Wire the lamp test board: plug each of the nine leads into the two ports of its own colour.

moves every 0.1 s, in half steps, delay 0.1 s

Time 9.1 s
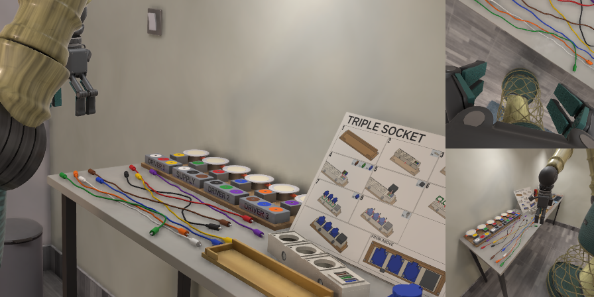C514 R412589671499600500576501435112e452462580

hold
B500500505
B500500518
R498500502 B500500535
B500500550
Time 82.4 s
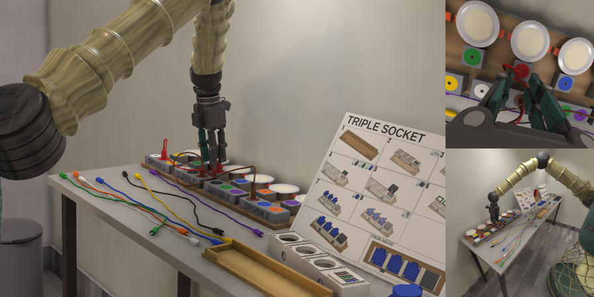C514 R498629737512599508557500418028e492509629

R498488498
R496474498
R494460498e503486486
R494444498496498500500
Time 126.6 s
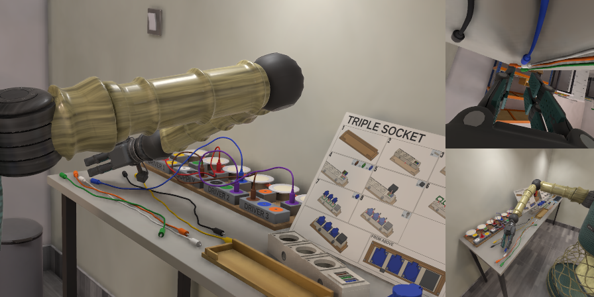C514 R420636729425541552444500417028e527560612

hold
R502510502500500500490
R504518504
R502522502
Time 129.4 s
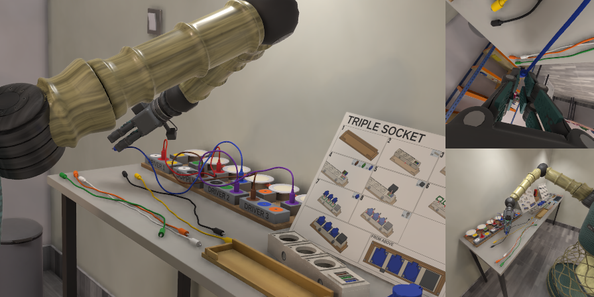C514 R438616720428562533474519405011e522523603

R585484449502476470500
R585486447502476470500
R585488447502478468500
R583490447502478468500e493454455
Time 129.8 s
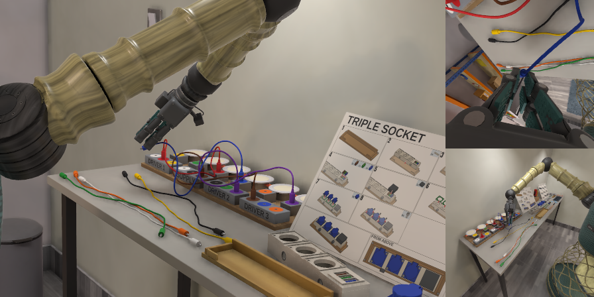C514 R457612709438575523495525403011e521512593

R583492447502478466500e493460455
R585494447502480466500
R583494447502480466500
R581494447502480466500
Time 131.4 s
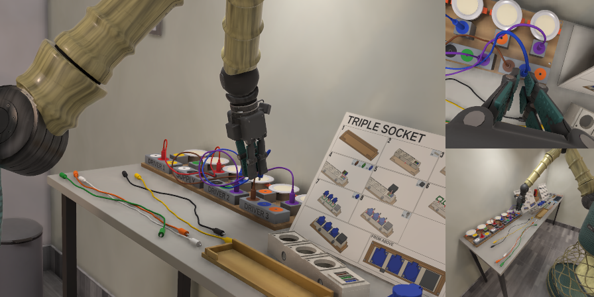C514 R523620667523595520555505417011e502478573

R506546496503498484500e445492587
R502530496e475504547
R500516498e495506518
R500506498e500502504
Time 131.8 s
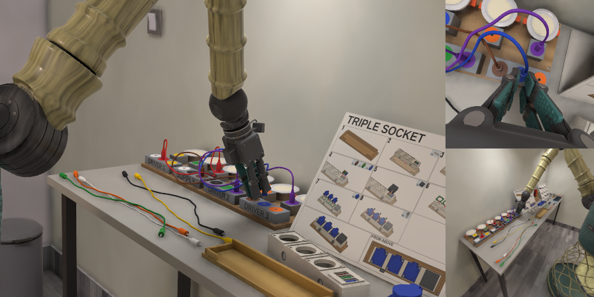C514 R525631666534591523556499417011e491477590

hold
hold
hold
R500500500
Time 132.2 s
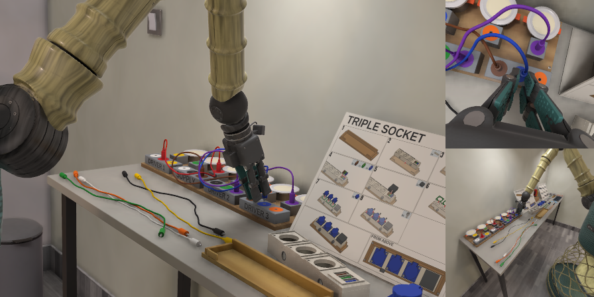C514 R525631666534591523557500417011e491477590

hold
R500502500
R500504500
R500510500
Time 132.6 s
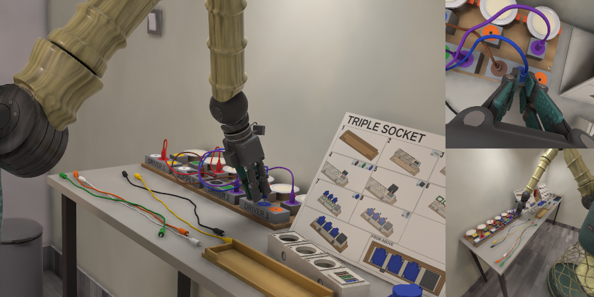C514 R525632666534591523557500417011e491477590

R500514500
R500516500
R498516500
R498522500
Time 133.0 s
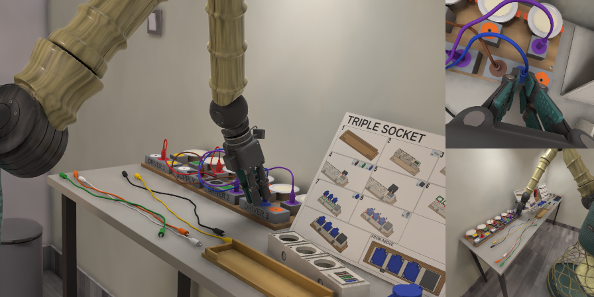C514 R525634667534591523556500417011e492478592

R500526498500500502500
R500524498
R500520498
hold
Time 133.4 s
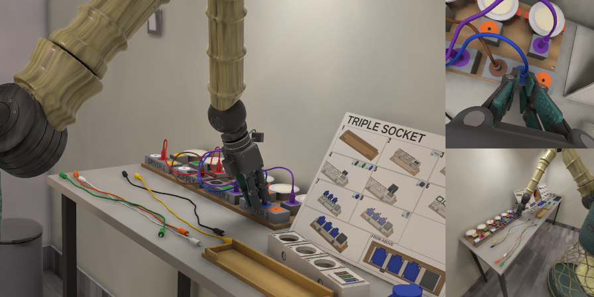C514 R525636667535590524557500418011e493480593

hold
R500508498
R500498498
R500496498
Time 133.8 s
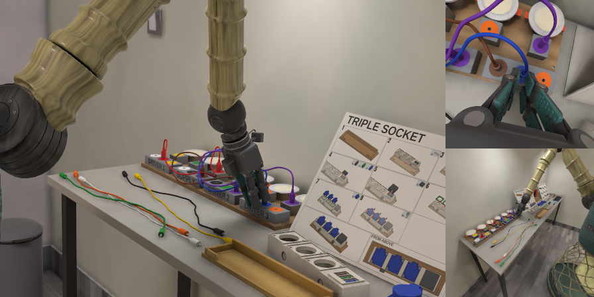C514 R525636667535591524557500418011e493480593

hold
hold
hold
hold
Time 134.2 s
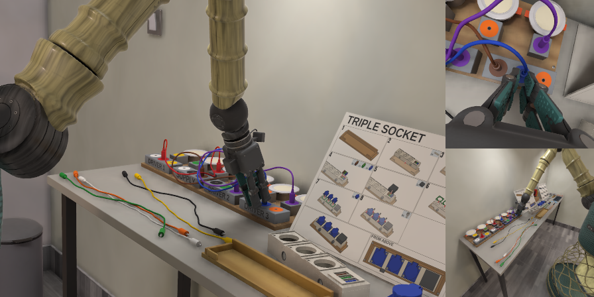C514 R525636667533591523557500418011e492479593

hold
hold
R498498500
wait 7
R498498500500500500516
hold
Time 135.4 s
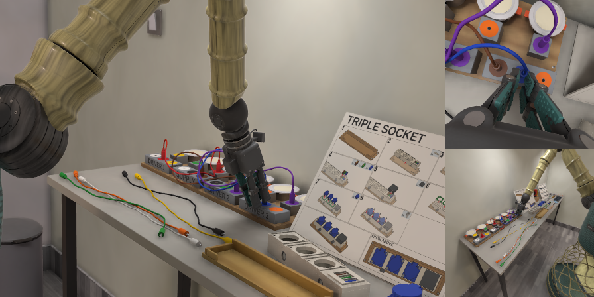C514 R525636667533591523556500417012e492479593

hold
R500500500
hold
R498494498
R496484496
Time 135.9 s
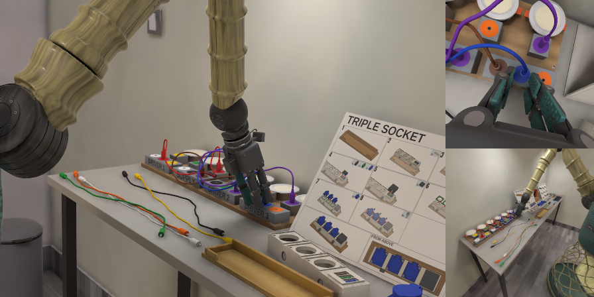C514 R525636667533591523557500417028e492479593

R492468496
R488456493
R484440491500504502500e491470445
R482424491502512508500e507472418
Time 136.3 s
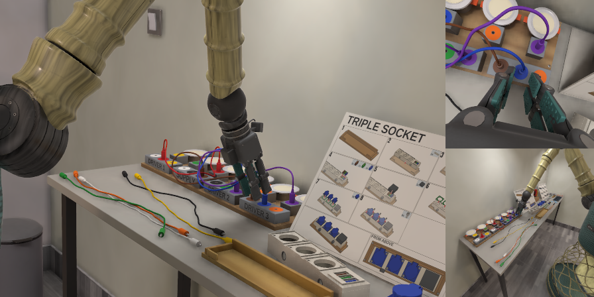C514 R523628665533591523556500417028e489475590

R482410491503520514500e522480395
R480400495503526518500e533490386
R478396501503528522500e534498392
R475398509505528524500e527502411
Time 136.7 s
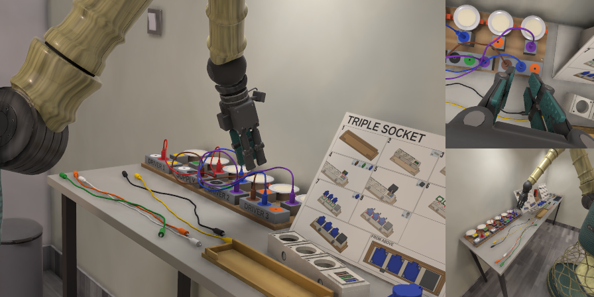C514 R519608664527594521542508410028e493470569

R460420532505528524500e517504457
R443446557505528524500e506506506
R432470574505528524500e502508538
R427484580507528524500e501512550
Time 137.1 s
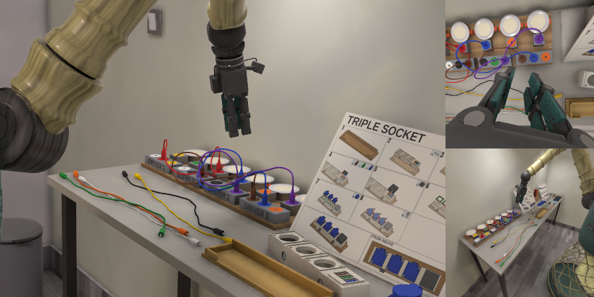C514 R509592672514597520521517404028e496470559

R427494578507526524500e505514554
R429498578508526527500
R431502580510526527500
R431506580510524527500
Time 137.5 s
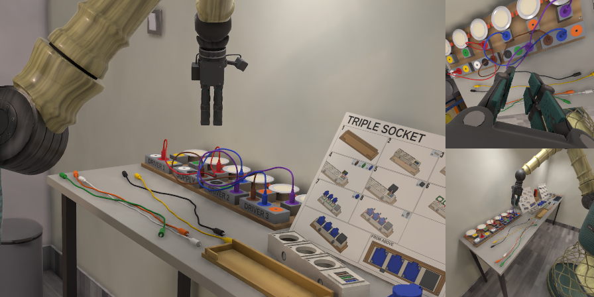C514 R494591688500597523497523403028e496472570

R431508580510524527500e513528551
R433510578510524529500
R433510576510524529500
R433512576512522527500
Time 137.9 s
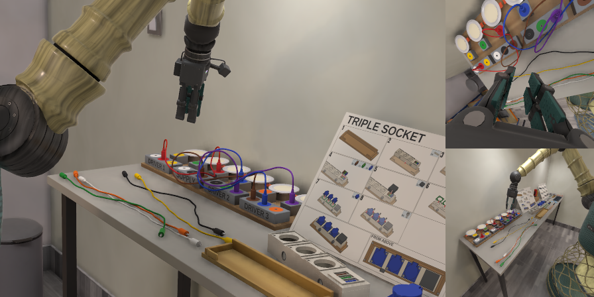C514 R480592705486594531475527407028e497477582

R431514576512522527500
R433518576512522529500e515540549
R438522575512522529500e519544549
R438526573514522529500e515546551
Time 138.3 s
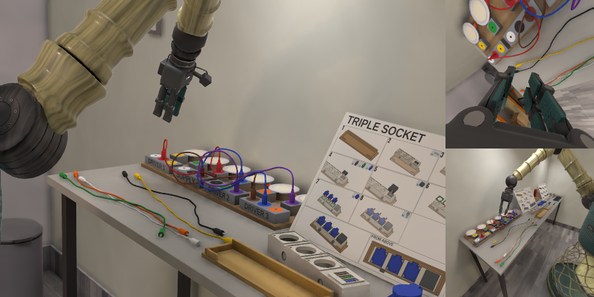C514 R465595721473587541455527415028e497483594

R438530573514522529500e515548553
R438536569514522529500e517554553
R444548563514522529500e521562553
R451562557514522527500e529576552
